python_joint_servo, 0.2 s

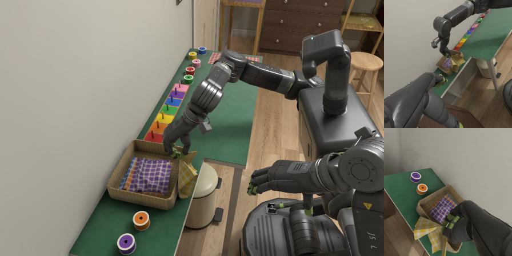R joints 121 1 -82 77 78 -88 68, 542 119 956, -12 1 -99, 98 18 -12, 0, tips 17 38 124, 21 53 124, 5 51 122, -12 63 122, -28 65 109. L joints 126 84 -43 119 123 -110 21, 286 336 1083, 0 0 -100, -86 52 0, 96, tips 15 12 123, 21 -106 124, 4 -106 125, -13 -107 122, -28 -104 102. Torso joints 133. Base. Camera 446 702 1598, 7 -74 -67, -100 -9 -1
right.servo_j([2.120, 0.010, -1.425, 1.350, 1.356, -1.544, 1.181])
right.gripper.move(0.000)
right.move_thumb(0.017, 0.038, 0.124)
right.move_index(0.021, 0.053, 0.124)
right.move_middle(0.005, 0.051, 0.122)
right.move_ring(-0.012, 0.063, 0.122)
right.move_little(-0.028, 0.065, 0.109)
left.servo_j([2.207, 1.462, -0.752, 2.071, 2.150, -1.913, 0.359])
left.gripper.move(0.096)
left.move_thumb(0.015, 0.012, 0.123)
left.move_index(0.021, -0.106, 0.124)
left.move_middle(0.004, -0.106, 0.125)
left.move_ring(-0.013, -0.107, 0.122)
left.move_little(-0.028, -0.104, 0.102)
torso.move(0.133)
base.move(0.000, 0.000, 0.000)

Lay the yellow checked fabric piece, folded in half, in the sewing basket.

right.servo_j([2.106, 0.006, -1.446, 1.292, 1.377, -1.513, 1.137])
right.move_thumb(0.018, 0.043, 0.123)
right.move_index(0.021, 0.049, 0.123)
right.move_middle(0.005, 0.050, 0.122)
right.move_little(-0.027, 0.064, 0.109)
left.servo_j([2.207, 1.464, -0.752, 2.072, 2.150, -1.912, 0.359])
